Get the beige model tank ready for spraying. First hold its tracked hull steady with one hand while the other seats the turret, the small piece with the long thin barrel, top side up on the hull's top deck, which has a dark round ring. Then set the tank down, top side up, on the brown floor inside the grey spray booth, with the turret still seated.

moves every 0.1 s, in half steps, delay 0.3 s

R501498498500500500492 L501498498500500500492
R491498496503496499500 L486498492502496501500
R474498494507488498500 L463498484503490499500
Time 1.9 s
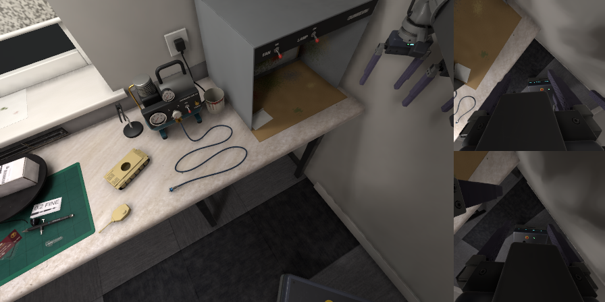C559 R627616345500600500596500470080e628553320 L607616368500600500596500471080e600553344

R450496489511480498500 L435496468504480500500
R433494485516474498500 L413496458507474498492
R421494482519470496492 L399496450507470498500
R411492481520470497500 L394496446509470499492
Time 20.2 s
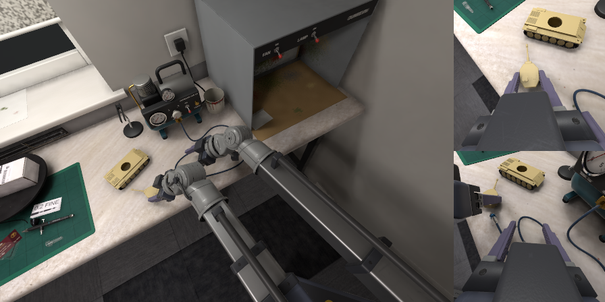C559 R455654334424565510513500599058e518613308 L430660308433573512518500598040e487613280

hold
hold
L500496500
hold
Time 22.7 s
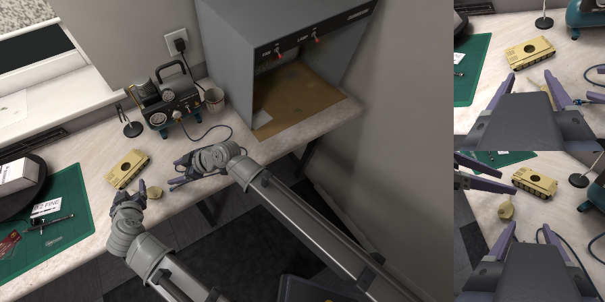C559 R445653321423563512515500599058e510613295 L413651310463559572589500546064e455613251

R488496482499502502500 L475494503502540501500
R488496482 L473494504502540501500
R488494482 L474494505502540501500
R488494482 L474494505502540501500
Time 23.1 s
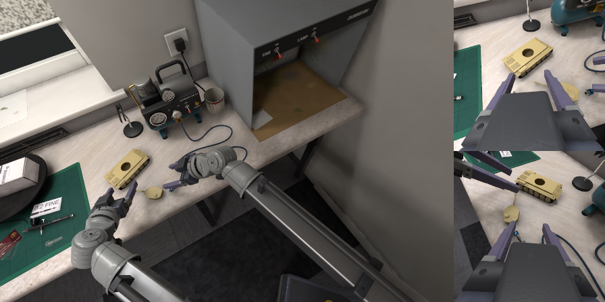C559 R442653318423562512515500599058e508613292 L407650311484558580598500519064e437613250

R488494480 L474494505503540499500
R488496482501500503500 L475494503501538498500
R494496489 L485494501500524500500
hold
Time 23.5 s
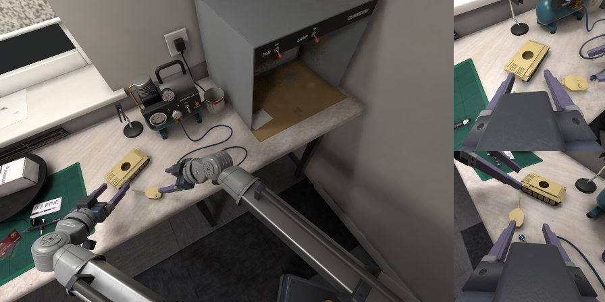C559 R439652314422562513516500599058e506613288 L402650312507557582600501491064e418613251

L503494499
R502496501500500500500
L500496500500500500500
hold
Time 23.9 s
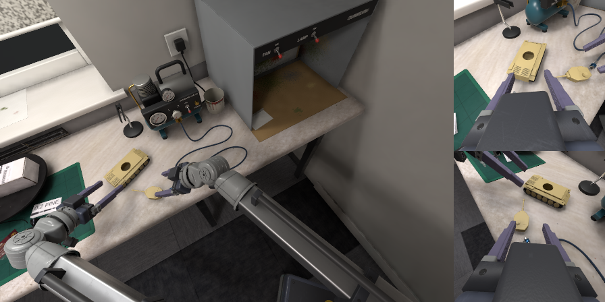C559 R438652312422561513516500599058e505613287 L399649312519557580597500477064e410613252

L499496502500502500500
R496496494 L490494503500516500500
R490494487 L481494504500530500500
R488494482499502502500 L473494504500538500500
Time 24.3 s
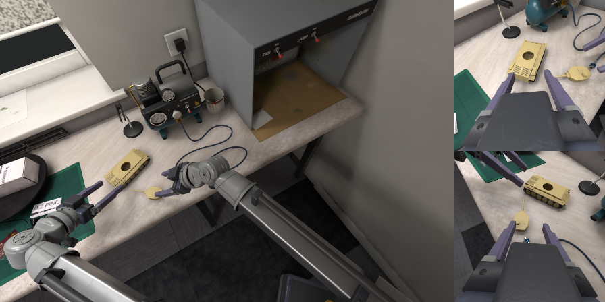C559 R438652312422561513516500599058e505613287 L399649312519557580597500477064e410613252

R488494482 L474492505501538498500
R491494484 L479492505501534498500
R492496488 L482492502500526500500
R497496492 L489494502502518501500
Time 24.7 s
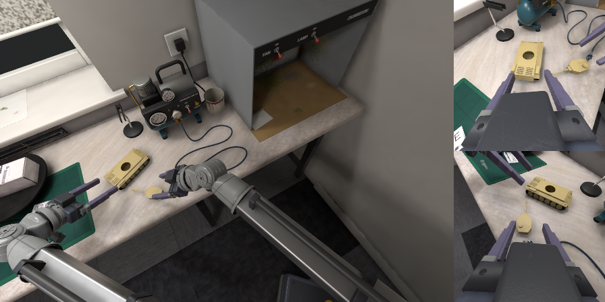C559 R436652310422561513517500599058e504613285 L394649313535556575591500458064e398613256

R498494495 L493494502500514500500
L497494501500508500500
R501496498
hold
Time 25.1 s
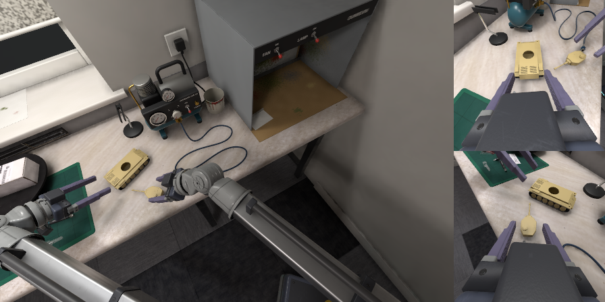C559 R434652307422561513517500599058e502613282 L391649314547556568582500443064e385613261

hold
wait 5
R490508503500500494500
R481520505499498487500
R481530505496498481500
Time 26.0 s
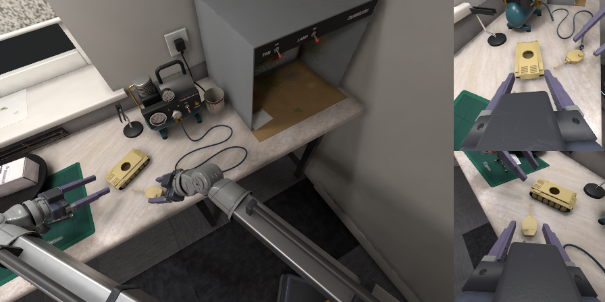C559 R434652307422561513517500599058e502613282 L390649314549556567581500441064e383613262

R490530505497500480500
R496522500498500484500
R500514500498500489500
R502506501 L502494501
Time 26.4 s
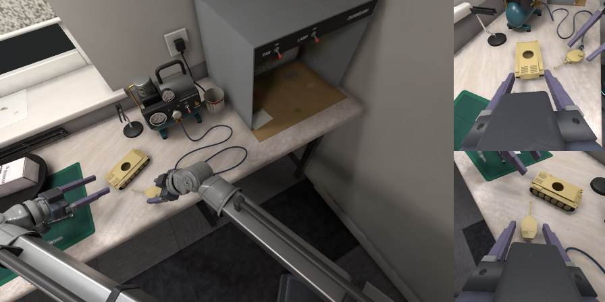C559 R430657308429570512516500599058e494613284 L390649314549556567581500441064e383613262

hold
hold
R502496501500500500492
hold
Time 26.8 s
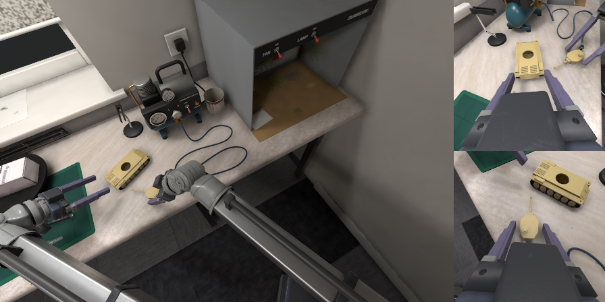C559 R430660308433573511516500599058e492613285 L390649314549556567581500441064e383613262

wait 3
R502496501500500500492
hold
R502496501500500500492
hold
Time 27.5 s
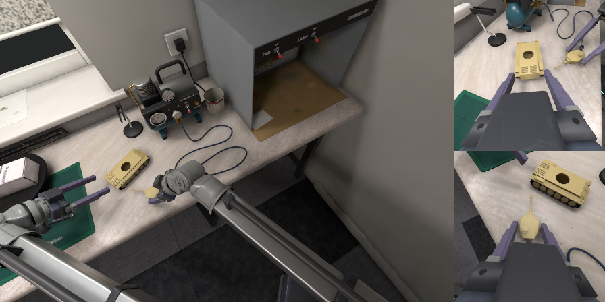C559 R430660308433573511516500599050e492613285 L390649314549556567581500441064e383613262

hold
hold
R502496501500500500492
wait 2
R503490499 L502490501
R503478499e497482501 L502476501e497482501
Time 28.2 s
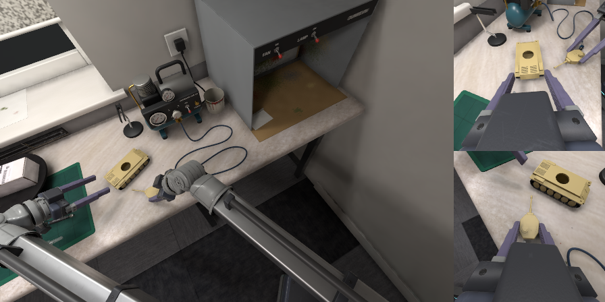C559 R430660308433573511516500599041e492613285 L390649314549556567581500441064e383613262

R500462500e497466501 L502462501e497466501
R500454500e497460501 L503454499e497460501
R502460501e497464501 L503460499e497464501
R503476499e499480502 L502474501e497480501
L500490500
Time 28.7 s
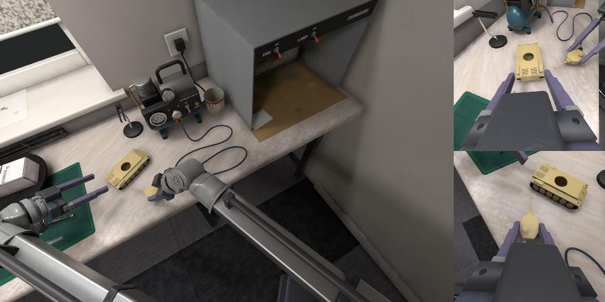C559 R430655308433574511516500599041e491608285 L390645314549556567581500441064e383608262

hold
hold
hold
L508508507494500504500
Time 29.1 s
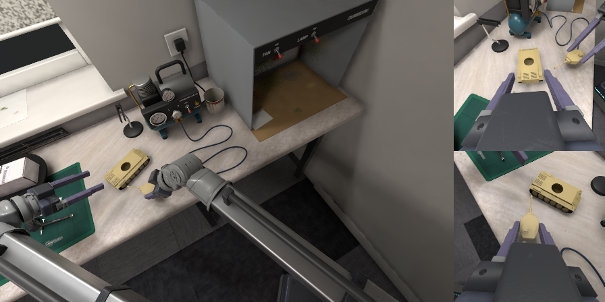C559 R430652308433574511516500599041e492605285 L390641314549556567581500441064e383605262

L514522514487500510500
L519536522482500514500
L519544522476500518500
R502496501 L514540518476500517500
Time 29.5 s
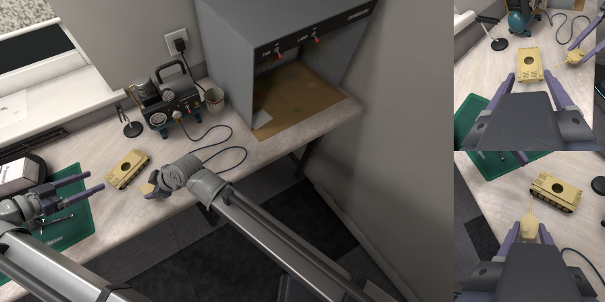C559 R430652308433574511516500599041e492605285 L391643315547560565581500441064e385605264

L510530508482500514500
L505518504487500510500
L504510501491500507500
L502506501494500504500
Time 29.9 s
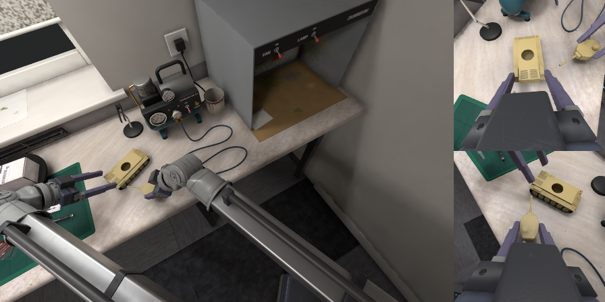C559 R430652308433574511516500599041e492605285 L394652318540573555581500441064e392605273

L502502501497500503500
hold
hold
L501496498500500500492
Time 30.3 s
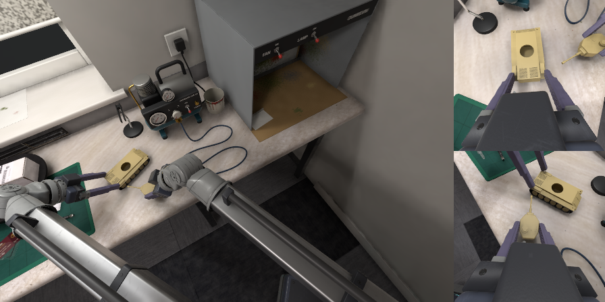C559 R430652308433574511516500599041e492605285 L394654319537577551581500441064e394605275

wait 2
L502494501
hold
L502496501500500500492
hold
L502496501500500500492
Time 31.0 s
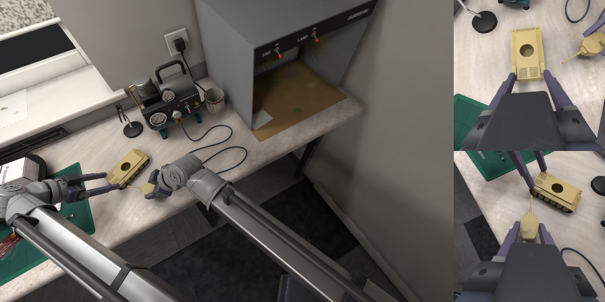C559 R430652308433574511516500599041e492605285 L394654319537577551581500441057e394605275

hold
hold
hold
hold
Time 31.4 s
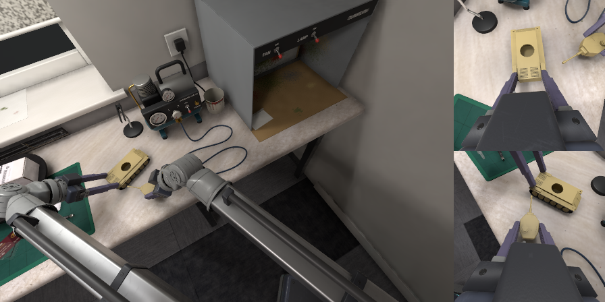C559 R430652308433574511516500599041e492605285 L394654319537577551581500441051e394605275

R502492501 L502490501
R502480501e499484502 L502478501e498484499
R502466501e499470502 L502464501e498470499
R503460499e497464501 L503458499e498464499
R503468499e497474501 L503468499e498474499
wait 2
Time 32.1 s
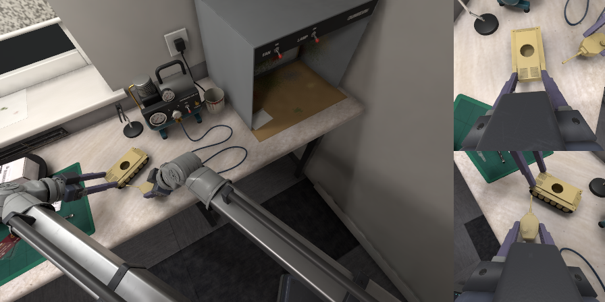C559 R430648308433574511516500599041e492601285 L394651319537577551581500441051e394601275

hold
R513494510499498502500 L520496488500508500500
R529492520500494504500 L539498477499518502500
R547488533500490506500 L566500474497528503500
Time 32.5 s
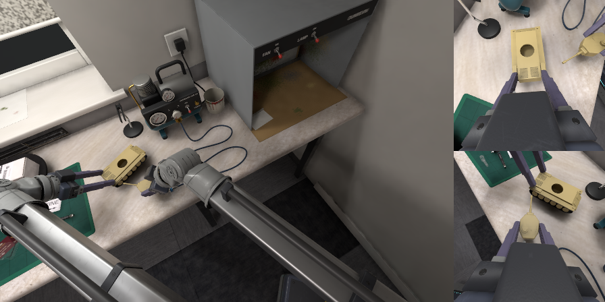C559 R430646308433573511516500599041e492599285 L394648319537577551581500441051e394599275

R558484539502488507500 L584500481497534503500
R564484546502488507500 L599496500497538501500
R566484545500488506500 L605496517497538501500
R564486544500488506500 L605496532499536502500
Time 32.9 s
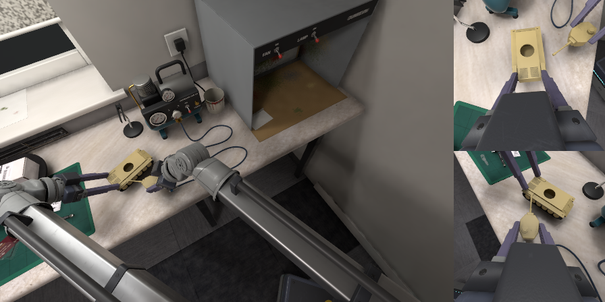C559 R437645313430571508512500599041e501599292 L403649315543578545572500430051e400599275

R563486543500488504500 L603494540500534500500
R562490545500488504500 L602492546500534500500
R558492544499490502500 L597492548500532500500
R551494539499490502500 L586494544501528498500
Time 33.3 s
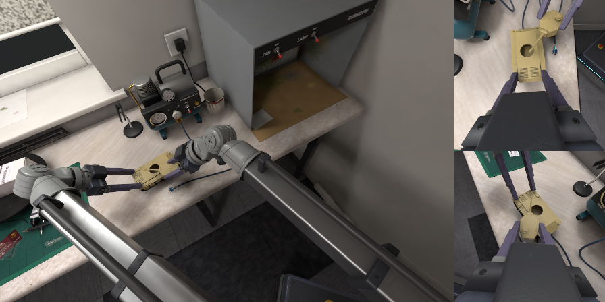C559 R449642322427568503503500600041e514599303 L424650318552579532551500414051e415599287

R543496532500492500500 L569494533501522498500
R534498524500494500500 L550494521501516498500
R525496518 L537492514501512498500
R517496511500498500500 L526494510501508498500
